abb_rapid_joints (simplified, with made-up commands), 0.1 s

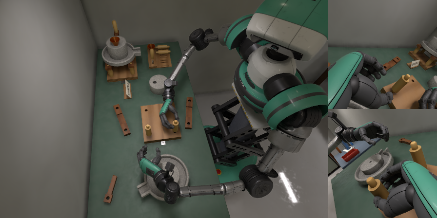R joints 45 50 -71 100 139 -28 -20, 407 9 99, -42 82 -39, 88 48 6, 23, tips 16 30 123, 22 68 125, 4 68 125, -12 63 121, -28 65 109. L joints 29 30 -10 81 96 -68 1, 546 147 155, -25 -86 -44, -95 29 -4, 36, tips 15 -21 125, 21 -72 125, 4 -72 125, -12 -73 122, -28 -75 110. Torso joints 258. Base. Camera 548 490 976, -10 -55 -83, -98 17 0
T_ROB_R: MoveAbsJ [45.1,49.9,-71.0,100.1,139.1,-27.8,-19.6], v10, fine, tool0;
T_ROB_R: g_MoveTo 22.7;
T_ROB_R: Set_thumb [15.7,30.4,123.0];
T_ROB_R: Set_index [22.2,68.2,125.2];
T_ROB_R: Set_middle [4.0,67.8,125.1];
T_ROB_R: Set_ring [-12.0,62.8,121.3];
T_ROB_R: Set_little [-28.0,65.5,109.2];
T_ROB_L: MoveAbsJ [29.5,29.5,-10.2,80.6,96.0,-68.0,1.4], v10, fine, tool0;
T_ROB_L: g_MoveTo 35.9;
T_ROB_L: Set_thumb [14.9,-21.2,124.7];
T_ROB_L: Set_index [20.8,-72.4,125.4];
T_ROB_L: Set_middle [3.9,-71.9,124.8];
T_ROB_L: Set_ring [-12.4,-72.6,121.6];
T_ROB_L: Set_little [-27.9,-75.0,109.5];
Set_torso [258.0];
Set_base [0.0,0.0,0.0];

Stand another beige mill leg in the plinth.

T_ROB_R: MoveAbsJ [45.5,49.7,-71.7,99.7,138.1,-27.4,-19.1], v30, fine, tool0;
T_ROB_R: g_MoveTo 7.9;
T_ROB_R: Set_thumb [18.1,66.5,106.0];
T_ROB_R: Set_index [20.5,43.6,116.3];
T_ROB_R: Set_middle [4.6,55.3,120.4];
T_ROB_R: Set_ring [-12.2,58.4,119.7];
T_ROB_R: Set_little [-27.8,66.2,109.2];
T_ROB_L: g_MoveTo 35.8;
T_ROB_L: Set_thumb [14.7,-21.3,124.7];
T_ROB_L: Set_index [20.8,-72.3,125.4];
T_ROB_L: Set_middle [3.9,-71.8,124.8];
T_ROB_L: Set_ring [-12.4,-72.7,121.6];
T_ROB_L: Set_little [-27.9,-75.5,109.5];
